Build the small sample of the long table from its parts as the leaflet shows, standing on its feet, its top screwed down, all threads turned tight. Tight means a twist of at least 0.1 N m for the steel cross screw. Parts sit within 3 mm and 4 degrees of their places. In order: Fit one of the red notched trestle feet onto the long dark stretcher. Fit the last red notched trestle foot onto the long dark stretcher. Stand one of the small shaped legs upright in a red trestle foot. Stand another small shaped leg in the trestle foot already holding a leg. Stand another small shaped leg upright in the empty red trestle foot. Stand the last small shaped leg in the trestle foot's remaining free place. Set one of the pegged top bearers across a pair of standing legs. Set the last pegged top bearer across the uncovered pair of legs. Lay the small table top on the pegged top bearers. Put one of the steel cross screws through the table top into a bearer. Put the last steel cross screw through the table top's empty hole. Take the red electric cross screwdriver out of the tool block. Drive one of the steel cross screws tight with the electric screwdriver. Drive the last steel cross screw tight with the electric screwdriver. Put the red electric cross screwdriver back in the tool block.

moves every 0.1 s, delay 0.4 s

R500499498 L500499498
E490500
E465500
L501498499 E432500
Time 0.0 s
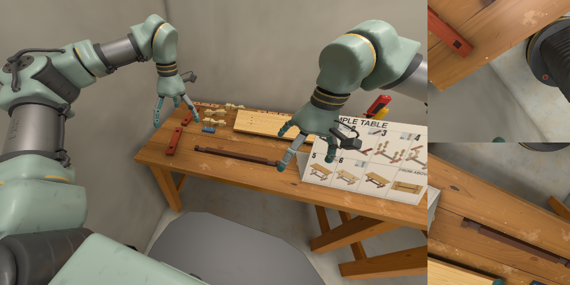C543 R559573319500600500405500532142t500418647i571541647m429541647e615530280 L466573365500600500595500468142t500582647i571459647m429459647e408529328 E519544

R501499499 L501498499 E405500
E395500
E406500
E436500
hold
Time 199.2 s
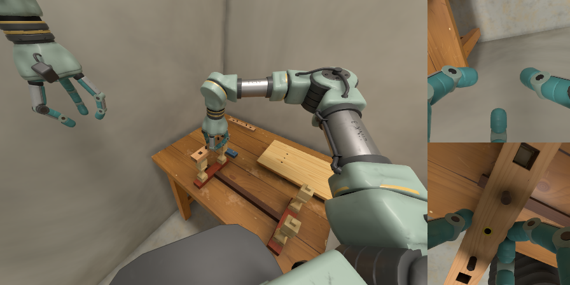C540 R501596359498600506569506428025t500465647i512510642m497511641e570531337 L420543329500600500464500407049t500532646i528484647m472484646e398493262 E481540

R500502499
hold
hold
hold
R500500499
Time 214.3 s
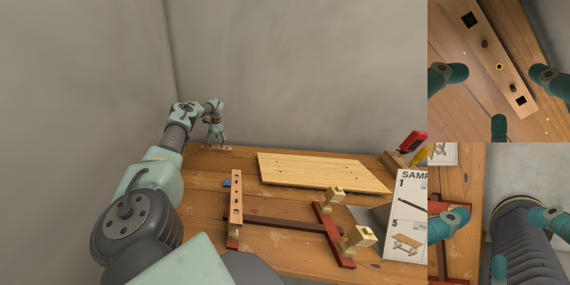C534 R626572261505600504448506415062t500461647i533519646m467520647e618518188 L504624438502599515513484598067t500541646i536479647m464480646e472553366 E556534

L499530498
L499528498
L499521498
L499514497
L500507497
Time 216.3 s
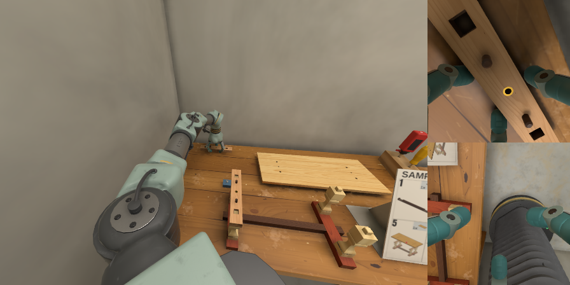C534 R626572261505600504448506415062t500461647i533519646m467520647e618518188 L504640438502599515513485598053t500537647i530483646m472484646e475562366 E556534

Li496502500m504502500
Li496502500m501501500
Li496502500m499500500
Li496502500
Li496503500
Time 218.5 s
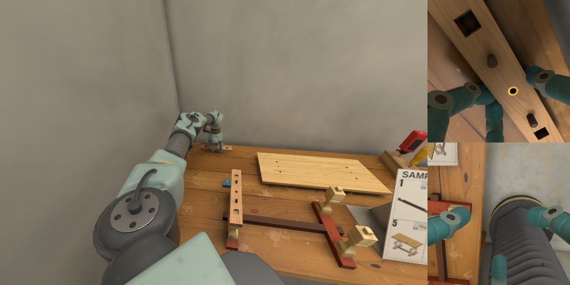C534 R626572261505600504448506415062t500461647i533519646m467520647e618518188 L504640438502599515513484598024t500536646i503490642m492490641e475561366 E556534

L499468497
L500476497
hold
L500492498
hold
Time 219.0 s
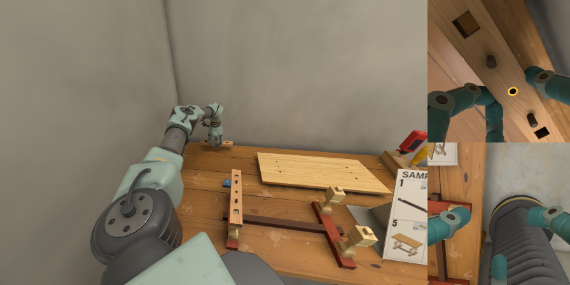C534 R626572261505600504448506415062t500461647i533519646m467520647e618518188 L504627438502599516513484598024t500536646i503490642m492490641e471554366 E556534

hold
hold
E492501
E470503
E437506
E404509
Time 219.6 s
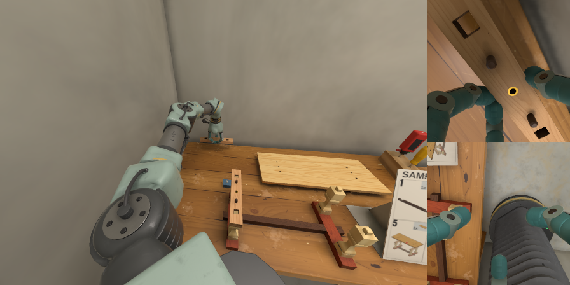C534 R626572261505600504448506415062t500461647i533519646m467520647e618518188 L504624438502599515513484598024t500536646i503490642m492490641e471553366 E556534

E379511
E367512
E372511
Li482520481 E392510
Lm515515486 E425507
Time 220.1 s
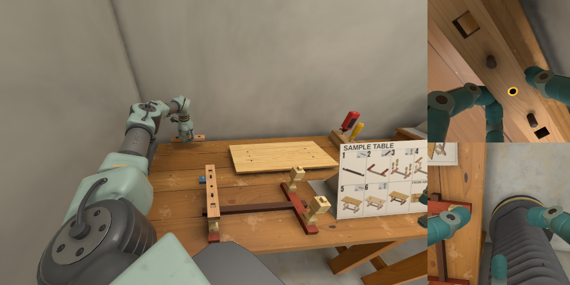C536 R602571310503600505487506401062t500461647i533519646m467520647e624517239 L418623422496599515472484595024t500536646i503490642m492490641e417552343 E532537

Li483520481
hold
Li484520482m514515487
hold
Lm513515487
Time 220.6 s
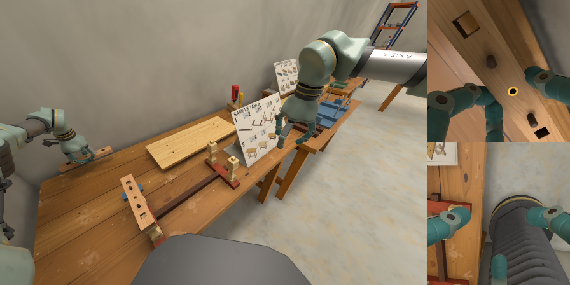C539 R556570347500600506532506406062t500461647i533519646m467520647e606516293 L342622366489599511433484573024t500536646i503490642m492490641e375551294 E506539

Li485520482
hold
L504497498500501500500
L509496498500502500500i484519482m514515487
L523493498499506500500m515515487
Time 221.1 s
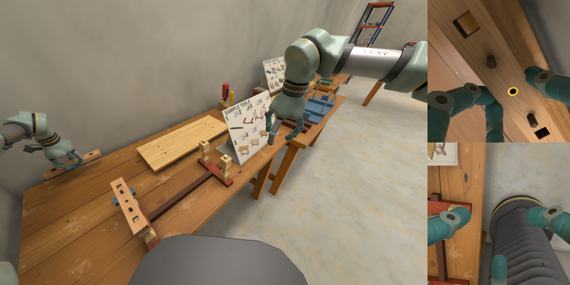C539 R554570348500600506534506406062t500461647i533519646m467520647e605516295 L339622362489599511432484571024t500536646i502490642m492490641e374551292 E505539

L542488499499512500500
L559484499498517500500i483520482
L569481499498520500500m516515487e497480494
L572480499498520500500
L573480500498521499500i482520482
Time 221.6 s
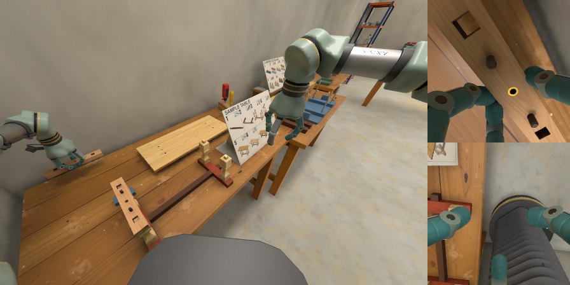C539 R554570348500600506534506406062t500461647i533519646m467520647e605516295 L347621363490599511438485577024t500536646i502490642m492490641e373549289 E505539

L573481499498521499500
L573481499498521499500
L573480499498521499500
L573480499498521499500
L573480499498521499500
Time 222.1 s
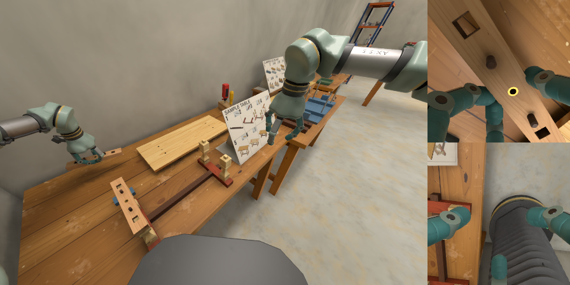C539 R553570348500600506534506406062t500461647i533519646m467520647e605516296 L372614363493599511460487591024t500536646i502490642m492490641e371541287 E505539

L573481499499521499500
L573481499499521499500
L573481500499521499500
L573481500499521499500e531484528
L573481500499521499500e534483528
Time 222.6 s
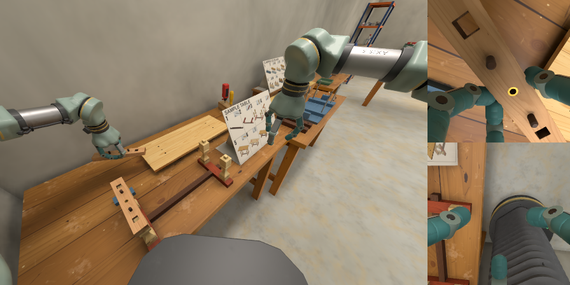C539 R553570348500600506534506406062t500461647i533519646m467520647e605516296 L404607363497599510490490599024t500536646i502490642m492490641e377536293 E505539

L573481499500521499500
L573481499500521499500
L573480499500521499500
L573481499500521499500
L573481500500521499500
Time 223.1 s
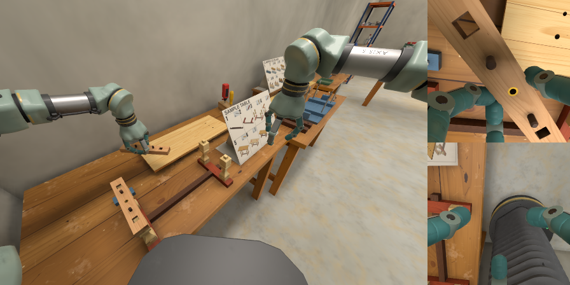C539 R553570348500600506534506406062t500461647i533519646m467520647e605516296 L431601364500600509517491598024t500536646i502490642m492490641e388529303 E505539

L572481499500521499500
L572481499501521498500
L572481499501521498500
L572482499501521498500
L572481500501521499500
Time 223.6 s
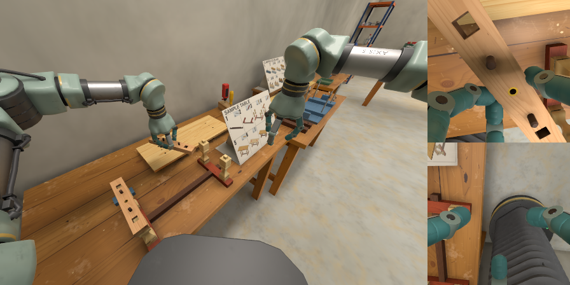C539 R553570348500600506534506406062t500461647i533519646m467520647e605516295 L460593364504600508545491589024t500536646i502490642m492490641e405524313 E505539

L566488500501519499500i482520482m517515487
L555498499501516499500
L537511499501511499500
L520518499
L508518499
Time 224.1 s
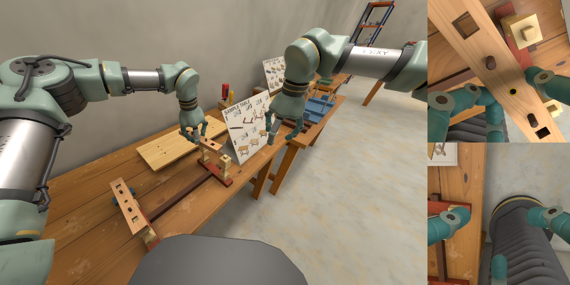C539 R553570348500600506534506406062t500461647i533519646m467520647e604516295 L489587364508599507568489572024t500536646i502490642m492490641e426521320 E505539

hold
hold
hold
hold
L499499499
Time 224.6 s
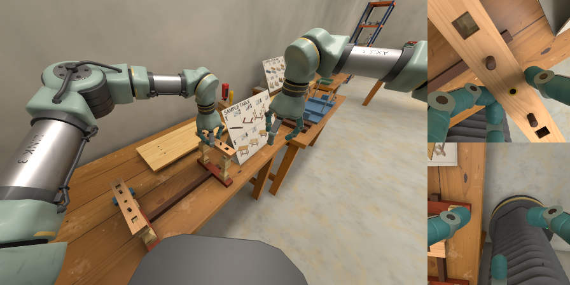C539 R553570348500600506534506406062t500461647i533519646m467520647e604516295 L498593364509599507575489565024t500536646i502490642m492490641e433525323 E505539

hold
L498499499
L497500499
hold
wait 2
L498501499499501500500
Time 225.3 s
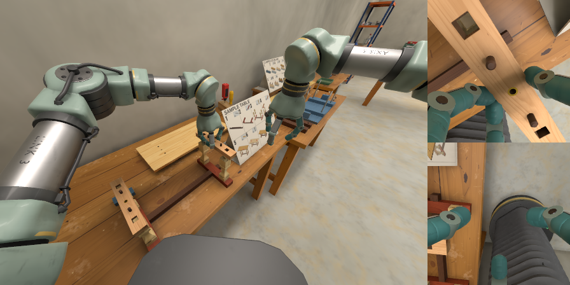C539 R553570348500600506534506406062t500461647i533519646m467520647e604516295 L498593364509599507575488565024t500536646i502490642m492490641e433525323 E505539

L498503500
L498503500499501500500
hold
hold
hold
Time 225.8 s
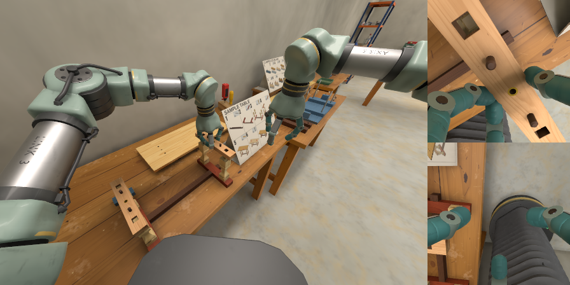C539 R553570348500600506534506406062t500461647i533519646m467520647e604516295 L497594365509599506575489565024t500536646i502490642m492490641e433526323 E505539

hold
hold
L500498498
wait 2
L500499498
L500501498
L500502498
L499503499
L499503499
L499502499
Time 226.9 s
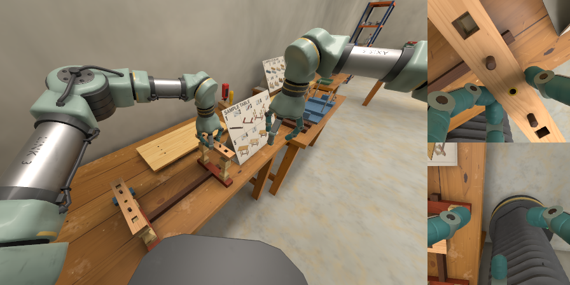C539 R553570348500600506534506406062t500461647i533519646m467520647e604516295 L498595364509599506575489565024t500536646i502490642m492490641e433526323 E505539

L499502498
L499503498
L499504498
L500504499
L500503499
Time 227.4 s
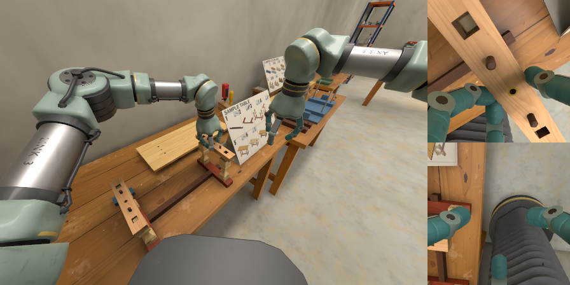C539 R553570348500600506534506406062t500461647i533519646m467520647e604516295 L498596364509599506575489565024t500536646i502490642m492490641e433527323 E505539

hold
hold
hold
L499499498
L499500499
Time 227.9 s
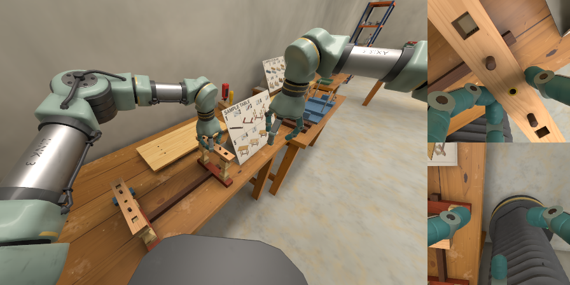C539 R553570348500600506534506406062t500461647i533519646m467520647e604516295 L498598364509599506575489565024t500536646i502490642m492490641e433528324 E505539

L499502499
L499503499
L499503498
L499502498t500478493i484513487m513511491
Lt500492498i495506496m505504497
Lt500501500i501500500m499500500
Lt500502500i502499500m498499500
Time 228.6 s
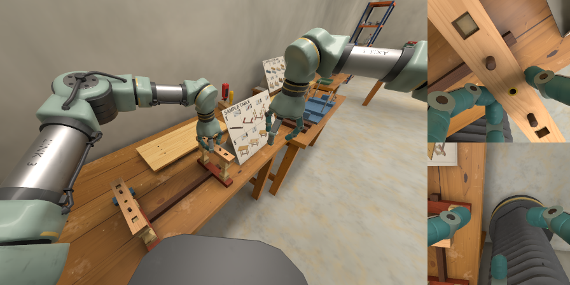C539 R553570348500600506534506406062t500461647i533519646m467520647e604516295 L498600364509599506575489565024t500536646i502490642m492490641e433529324 E505539

L500500499t500503500i503499500m497499500
Lt500503500i503498500m497498500
Lt500512500i523491502m482492503
Lt500509500i529490503m480492504
Lt500504501i524493503m482494504
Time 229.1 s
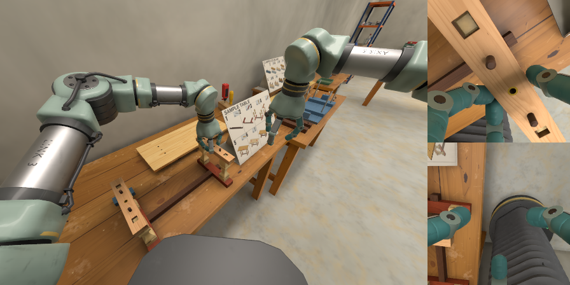C539 R553570348500600506534506406062t500461647i533519646m467520647e604516295 L498600364509599506575489565030t500539646i505488643m489488641e433529324 E505539

Lt500497500i513497501m489497502
L499498498t500494500i505500501
L499496498t500494500
L499492499i501500500
L499485499i501500500
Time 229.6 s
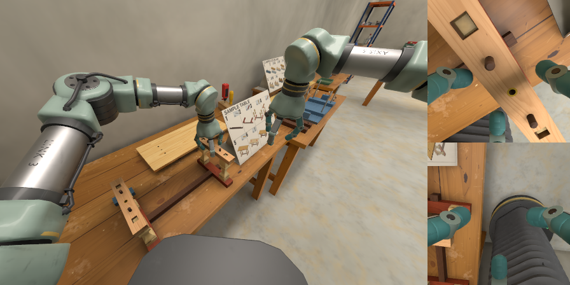C539 R553570348500600506534506406062t500461647i533519646m467520647e604516295 L498600365509599506575489565066t500547647i533479646m468481646e433529324 E505539

L499479499t500499500
L500475498
L500474498
L500478499
L499484499
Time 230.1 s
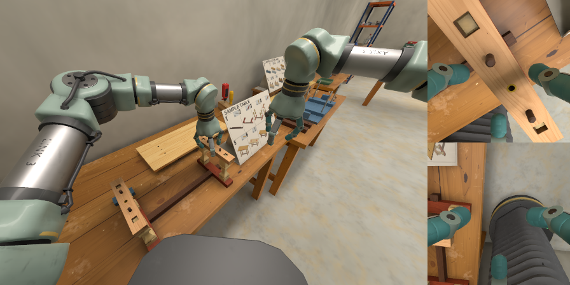C539 R553570348500600506534506406062t500461647i533519646m467520647e604516295 L498597364509599506575489565065t500541647i535479647m466480646e433527324 E505539

L499491499
hold
hold
hold
R499490499t500496500i504502500m496502500 L496499500500498499500t500504500i504498500m495498500
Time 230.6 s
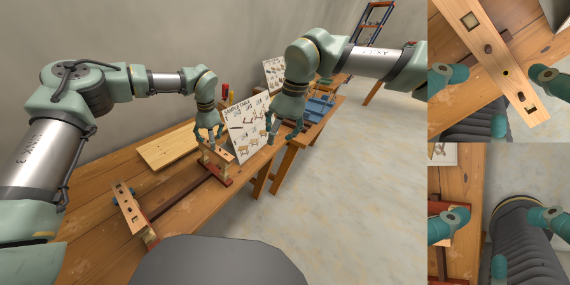C539 R553570348500600506534506406062t500461647i533519646m467520647e604516295 L498589365509599506575489565065t500541647i535480647m466480646e433523322 E505539

R500482500t500488500i512507500m489506500 L491499502499493499500t500512500i511494500m488493500
R501480501t500480500i518510500m482510500 L478501507498483497500t500520500i518490500m482489500
R503484502t500476500i522513500m478512500 L464502513497473495500t500522500i522488500m478487500
R504488503t500475500i523513500m476513500 L454504518497465493500t500526500i523487500m477487500
R505491504t500477500i521512500m479512500 L449504521496461493500t500521500i519489500m481489500
R505491504t500487500m487508499 L448505521496460492500t500511500i512493499
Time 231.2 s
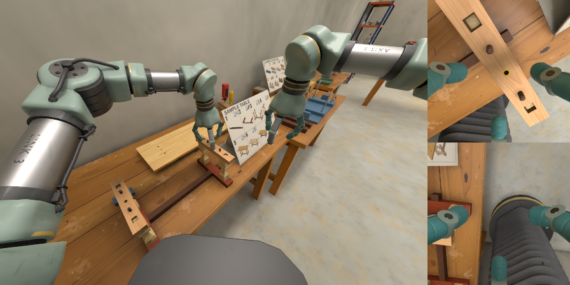C539 R553567348500600506534506406077t500453647i540523647m460523647e603514295 L496589365510599506573489568081t500549647i541476647m458476646e431523322 E505539

R505492503t500494499 L448505521495460492500t500506500
R506492503 L449505520495460492500t500504499e471512493
R506492503 L449504520494461493500t500502499
R506492503 L449504520493461493500t500499500
R506492503 L449504521493461492500t500499500
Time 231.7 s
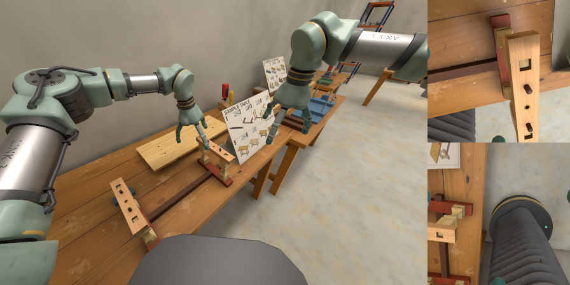C539 R556563350500600506534506406142t500419647i571541647m430541647e603512294 L477591374517598507525489596142t500581647i571459647m429459647e416528320 E505539

R506493504 L449505521492461492500
R506493504 L449505521492461492500
R506493503 L453504518493464492500
R505493502 L459503515494469493500
R504494501 L470501511496477495500
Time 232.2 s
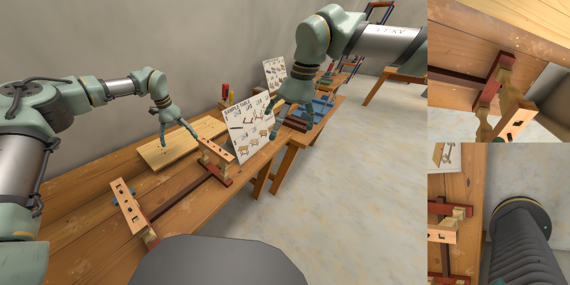C539 R558560352500600506534506406142t500418646i571541647m429541647e603511294 L456593383523597509470499596142t500582647i571459647m429459647e406533316 E505539

R503496500 L479501507497484497500
hold
L495500501
L499499500500498500500
hold
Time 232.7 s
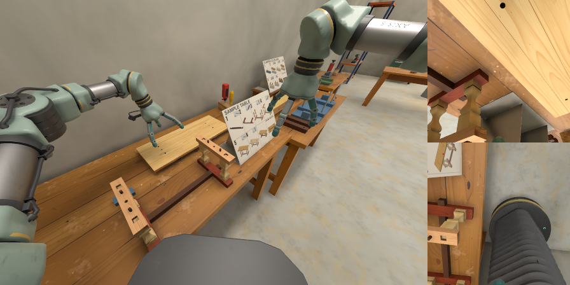C539 R560558353500600506534506406142t500418646i571541647m429541647e602510293 L442595389528595511437510577142t500582646i571459647m429459647e403537315 E505539

hold
L501498498
hold
hold
hold
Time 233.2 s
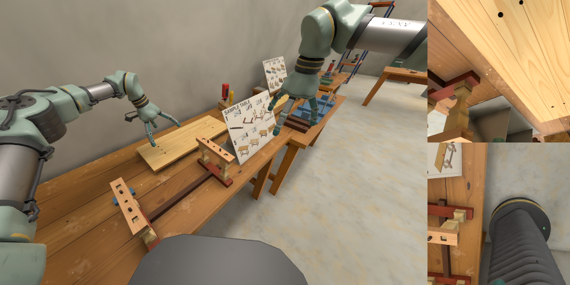C539 R560558353500600506534506406142t500418646i571541647m429541647e602510293 L440595390528595511432511573142t500582646i571459647m429459647e402537315 E505539

R501499498 L501498498
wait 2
B501499501
B503494505
R501499499 B506487512
B510480518
B513474524
B517468530
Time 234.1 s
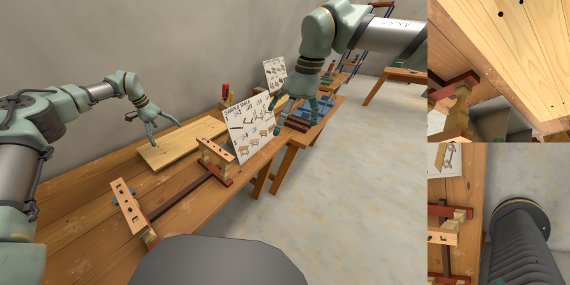C539 R561558353500600506534506406142t500418646i571541647m429541647e603510293 L440595390528595512432511573142t500582646i571459647m429459647e403537316 E505539

B520462535
B523456540
B525452544
B528448549
B530445552
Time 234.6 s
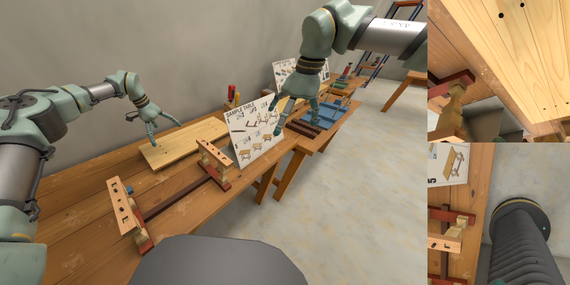C539 R561558353500600506534506406142t500418646i571541647m429541647e602510291 L440595390528595511432511573142t500582646i571459647m429459647e402537316 E505539

B532441555
B533439557
B535437559
B535436559
B535436560
